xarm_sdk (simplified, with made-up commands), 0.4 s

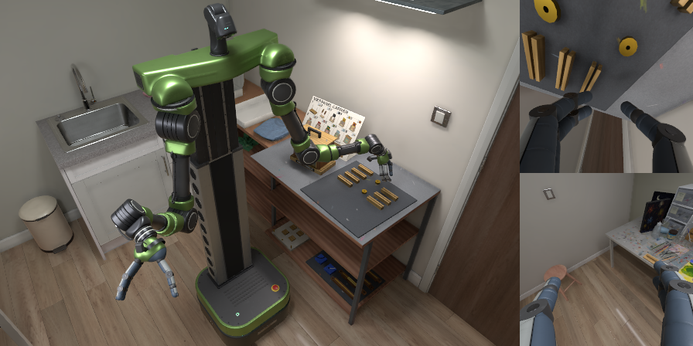R 473 -557 458, 71 -50 -50, -57 -82 0, 126, tips 0 -75 146, 12 74 147, -12 74 147. L 335 755 98, 43 10 -90, -34 94 -6, 39, tips 0 29 146, 12 -28 147, -12 -27 147. Base. Camera 1136 -629 1331, -64 45 -63, 60 80 -4
right.set_servo_cartesian([472.6, -557.2, 457.8, 180.0, -59.9, -35.0])
right.set_gripper_position(850)
right.move_thumb(0.0, -74.9, 145.6)
right.move_index(11.5, 73.7, 146.7)
right.move_middle(-11.5, 73.7, 146.7)
left.set_servo_cartesian([334.8, 755.2, 98.1, -176.3, 26.2, -158.7])
left.set_gripper_position(265)
left.move_thumb(0.0, 28.9, 145.5)
left.move_index(11.5, -27.7, 146.5)
left.move_middle(-11.5, -27.4, 146.7)
base.move(0.0, 0.0, 0.0)

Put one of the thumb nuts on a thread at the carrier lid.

right.set_servo_cartesian([472.7, -557.2, 457.8, 180.1, -59.9, -35.1])
right.move_index(11.5, 73.6, 146.7)
left.set_servo_cartesian([293.8, 756.9, 100.1, -179.1, 7.7, -163.6])
left.set_gripper_position(267)
left.move_thumb(0.0, 29.0, 145.5)
left.move_index(11.5, -28.1, 146.5)
left.move_middle(-11.5, -27.5, 146.7)
